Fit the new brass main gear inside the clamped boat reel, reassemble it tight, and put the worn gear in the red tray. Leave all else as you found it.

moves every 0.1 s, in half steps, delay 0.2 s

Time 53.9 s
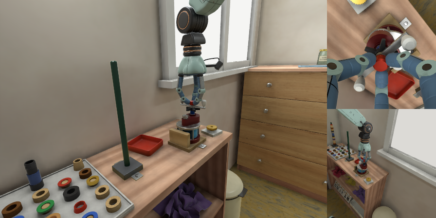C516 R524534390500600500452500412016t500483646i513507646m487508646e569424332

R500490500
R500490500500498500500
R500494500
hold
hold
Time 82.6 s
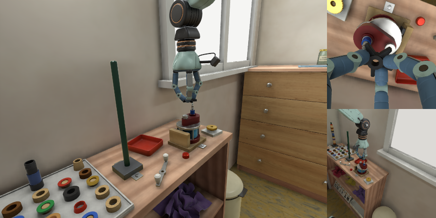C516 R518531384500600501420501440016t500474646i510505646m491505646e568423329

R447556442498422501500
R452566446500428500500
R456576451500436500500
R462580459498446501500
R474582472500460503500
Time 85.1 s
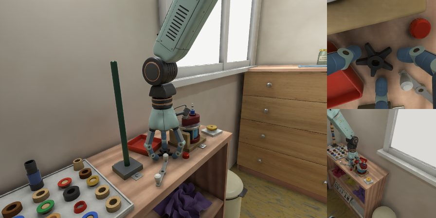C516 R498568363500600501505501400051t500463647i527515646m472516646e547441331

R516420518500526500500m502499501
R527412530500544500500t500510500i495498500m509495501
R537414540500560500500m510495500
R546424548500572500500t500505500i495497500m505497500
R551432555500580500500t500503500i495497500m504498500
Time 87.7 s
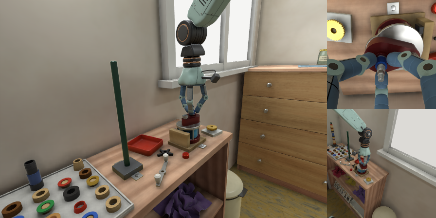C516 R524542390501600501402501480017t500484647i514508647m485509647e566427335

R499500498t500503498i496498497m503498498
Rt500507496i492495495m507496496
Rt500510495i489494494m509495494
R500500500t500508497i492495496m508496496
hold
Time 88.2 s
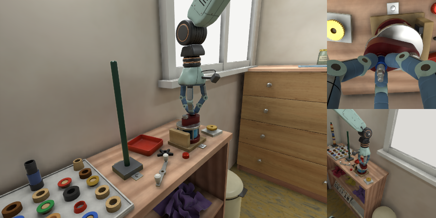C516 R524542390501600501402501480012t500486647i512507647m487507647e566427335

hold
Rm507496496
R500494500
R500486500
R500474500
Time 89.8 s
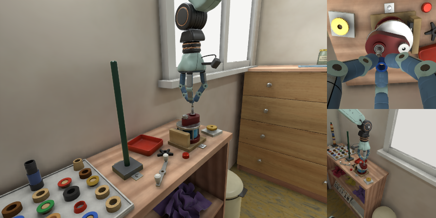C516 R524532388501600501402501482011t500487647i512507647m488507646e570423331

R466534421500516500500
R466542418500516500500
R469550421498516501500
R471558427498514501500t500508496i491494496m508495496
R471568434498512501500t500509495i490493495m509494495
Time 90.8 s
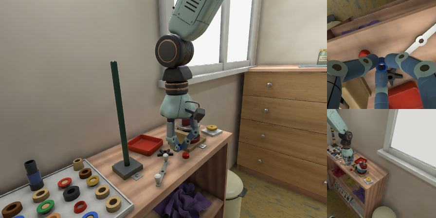C516 R509559353501600500400501505011t500487647i511507647m488507646e557428323

R500526500501500502500t500507497i493494496m507495496
R501520502
R500510500
hold
Rt500508496i491495496m508495496
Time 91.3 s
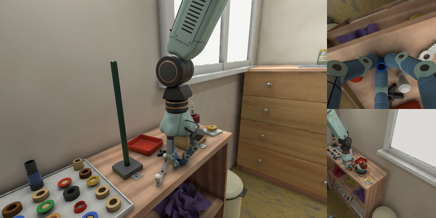C516 R508568352500600500400500506011t500487647i512506647m488507646e551434326

Rt500509496i490494495m509494495
Rt500507497i492495496m508495496
Rt500502499i497498499m503498499
Rt500499500i501500500m499501500
Rt500497500i503502500m497502500
Rt500495500i505503500m496503500
Rt500492500i507504500m493504500
Rt500492500i507504500m496502500
Rt500493500i506503500m498501500
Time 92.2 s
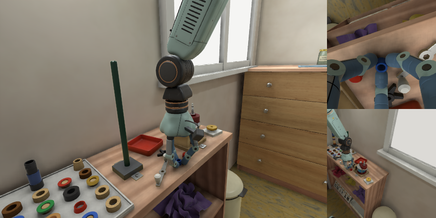C516 R508568352500600500400500506016t500485647i513508646m485509646e551434326

R500498500i505502500
R501478502500502500500t500499500i502501500
R502454506500504500500t500505498i494497498m505497498
R506430521500514500500t500510497i488494496m510494496
R510418537500526500500t500501500i499500500m501499500
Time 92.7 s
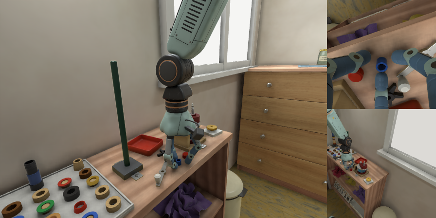C516 R508567352500600500400500507031t500476647i521512646m481511646e552433325

R515418556500540500500t500502500i497498499m503498499
R521426572499550498500t500496502i505503503m494504503
R524438582499558498500m495503502
R523452585502560499500
R520470577502554499500
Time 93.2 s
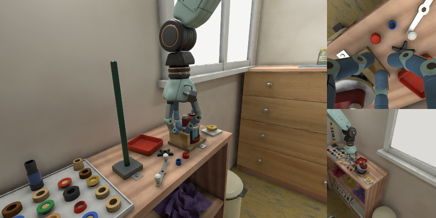C516 R512546364500600500406500535019t500481646i515509645m486508645e562425325

R517488562500544500500
R511506539500528500500
R506518518502514499500
R502524506
R498524501
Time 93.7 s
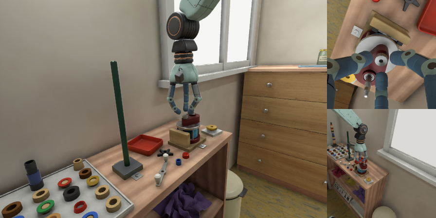C516 R517540382500600499430501571027t500479647i518511647m482511647e565426331

R500514500
hold
R500500500
hold
Rt500505500i495497500m504498500
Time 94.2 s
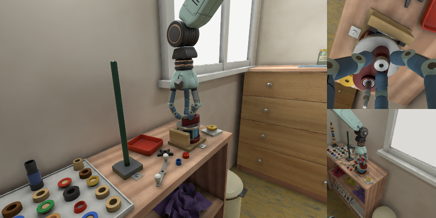C516 R517544383501600500432500573027t500479647i518511647m482511647e563428332

hold
Rt500505500i495497500m504497500
Rt500505500i496497500m505497500
Rt500504498i494496497m505497497
Rt500511494i486491491m513493492
Rt500516491i479487485m519489487
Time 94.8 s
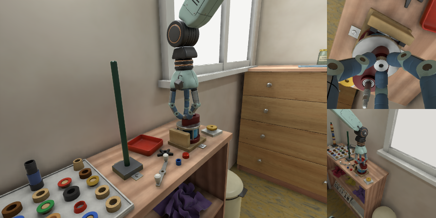C516 R517544383501600500431500573017t500483647i514508647m486508647e563428332

Rt500519489i477486483m521488485
R500498500500498500500t500518490
R500498500500484500500i478487484m521488486
R500498500500472500500
R500498500500466500500
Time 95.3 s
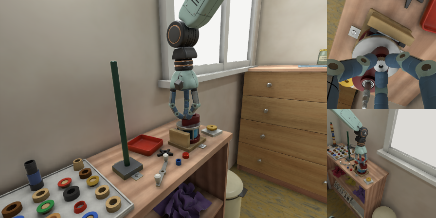C516 R517544383501600500430500571013t500485646i512507646m487507645e563428333

R500498500500464500500
R500498500500462500500
R500498500500464500500
R500498500498464501500
R500498500498464501500
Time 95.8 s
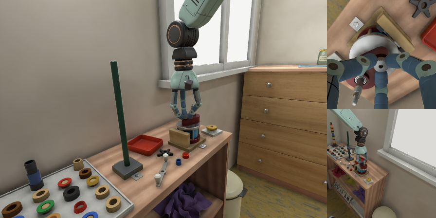C516 R517544383501600500411501545013t500485646i512507646m487507645e563428332

R500498500500464500500
R500498500500464500500
R500498500500466500500
R500498500500466500500
R500498500500464500500
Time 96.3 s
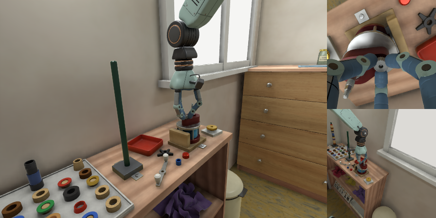C516 R517544383501600500401501513013t500485646i512507646m487507645e563428332

R500498500500468500500
R500498500500480500500
hold
hold
hold
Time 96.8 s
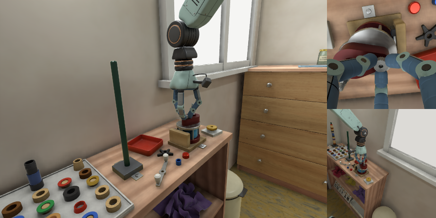C516 R517544382501600500401501487013t500485646i512507646m487507645e563428332

hold
hold
R500496500
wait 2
Rt500509495i488493493m511494494
Rt500499500i499500500m501500500
Rt500498500i502501500m498501500
Rt500496500i503502500m497502500
Rt500494500i507504500m494504500
Rt500494500i507504500m494504500
Ri505503500
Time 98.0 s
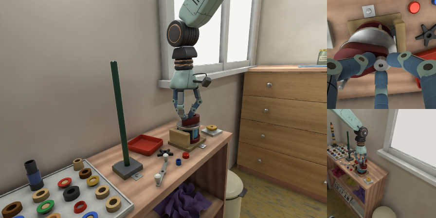C516 R517544383501600500401501487018t500482646i514509646m485508646e563428332

Ri502501500
R500500500500516500500t500502500i497498499m502499500
R500500500500546500500t500506498i492495497m507496498
R500500500500570500500t500501500i499499500m501500500
R500498500500586500500t500503499i495497498m504498498
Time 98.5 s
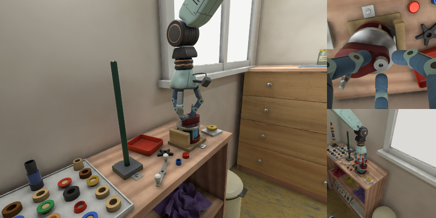C516 R517544383501600500400501492031t500477646i520512646m480512646e563428332

R500498500500586500500t500499501i501500501m500500501
R501498502502580499500t500503499i495497498m505497498
R495500506502558499500t500498501i504502502m497501502
R484500515500526500500
R485500524
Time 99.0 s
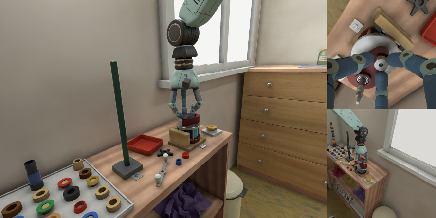C516 R517543383501600500420501560021t500480646i515508645m484509645e564428332

R498500531t500501500
R504502532t500506499
R500502527t500509498
R498500517t500508498
hold
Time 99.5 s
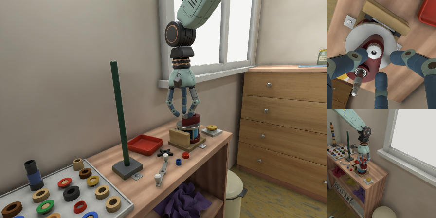C516 R516543388501600500428501569030t500473648i519511647m481510647e562430336

R501500502t500499500
hold
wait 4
R500502500
hold
hold
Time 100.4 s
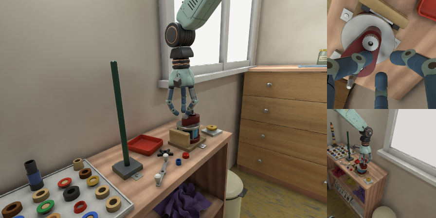C516 R516543391501600500428501569027t500479647i519511647m481510647e562431337

hold
R493500498
R486500495
R480500487
R479500478
R481498467t500497501
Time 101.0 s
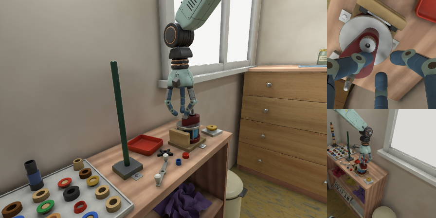C516 R514543390501600500427501569027t500479647i519511647m481510647e561432337

R487498462t500493503
R496502468t500491504
R502500476t500489504
R509500488t500492502
R514500499t500499500
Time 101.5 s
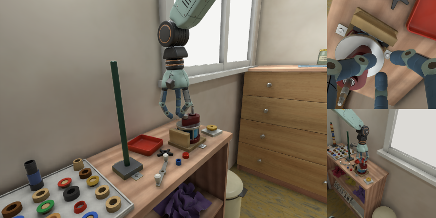C516 R510543384501600500427501569025t500482646i519511647m481510647e560431334

R517500512t500503499
R519500523
R517500530
R513500535t500506498
R504500532t500509497
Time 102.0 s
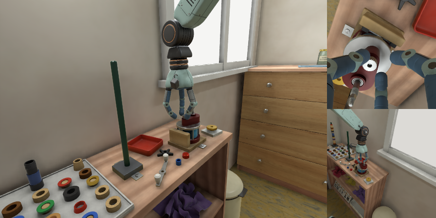C516 R514543384501600500428501569031t500473648i519511647m481510647e562429334

R496500525t500510497
R491500512t500507498
R487498500t500501500
R482500486t500498501
R481500477t500497501
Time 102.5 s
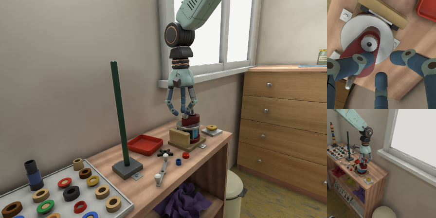C516 R515543391501600500428501569025t500481646i519511647m481510647e562431337

R482500469t500495501
R487500465t500492503
R496502468t500490504
R504500475t500488504
R509500488t500492502
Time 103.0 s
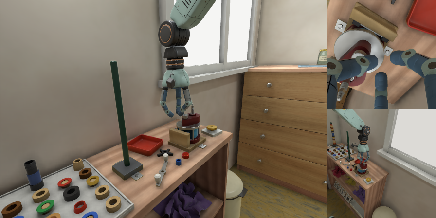C516 R510543385501600500427500569022t500486644i519511647m481510647e560431334

R513500500t500500499
R517500512t500503499
R519500523t500504499
R517500530
R513500535t500507499
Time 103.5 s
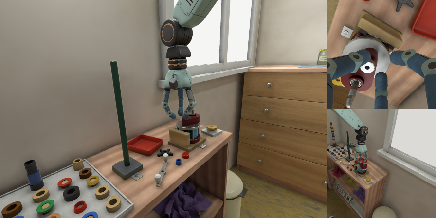C516 R513543383501600500428501569029t500475647i519511647m481510647e562429333

R504500532t500510498
R498500524t500510497
R497500512t500507497
Rt500500499
Rt500497501
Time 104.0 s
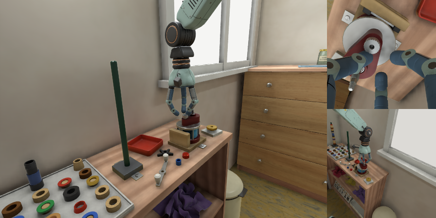C516 R516543390501600500428501569026t500480647i519511647m481510647e562431337

hold
hold
R494500499
R488500497
R483500488
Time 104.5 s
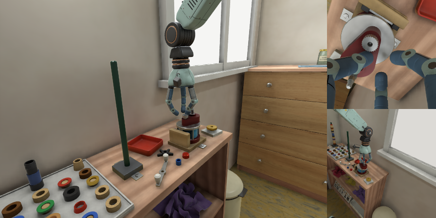C516 R515543391501600500428501569027t500479646i519511647m481510647e562431337

R482500479
R479500468t500497501
R484500462t500493502
R495502466t500491503
R504500475t500489504
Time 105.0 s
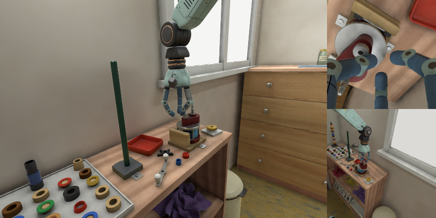C516 R511543388501600500427500569022t500485644i519511647m481510647e560431335

R509500488t500491503
R513500500t500499500
R517500512t500503499
R518500521
R519500528t500504499
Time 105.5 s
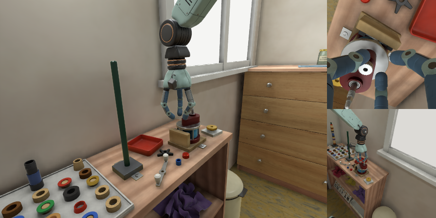C516 R512543382501600500427501569030t500474648i519511647m481510647e561429333

R515500536t500507498
R505500534t500509498
R495500524t500509497
R490500510t500506498
R487500500t500499500
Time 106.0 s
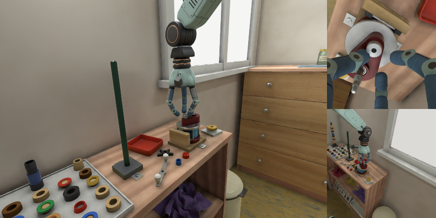C516 R516543389501600500428501569028t500477647i519511647m481510647e562430336

R483500488
R482500479t500497501
R482500469t500496502
R485500464t500493503
R493502468t500490504
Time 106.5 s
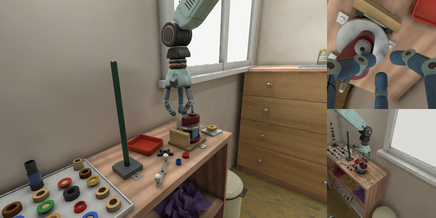C516 R512543389501600500427500569023t500484644i519511647m481510647e561432336

R504502475t500489504
R510500490
R513500500t500501499
R517500512t500503499
R518500521
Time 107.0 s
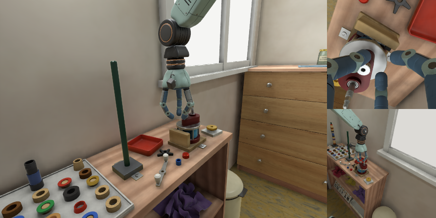C516 R511543382501600500428500569029t500475648i519511647m481510647e561430333

R517500530t500503499
R513500535t500507498
R504502532t500509497
R497502522t500509497
R492500509
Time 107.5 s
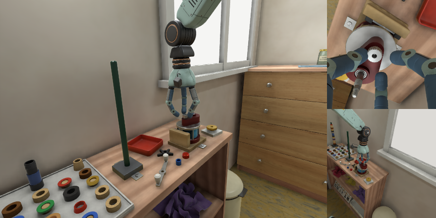C516 R516543388501600500428501569030t500473648i519511647m481510647e562430335

R487498500t500499500
R483500488t500497501
R480500480
R482500469t500496502
R487502465t500493503
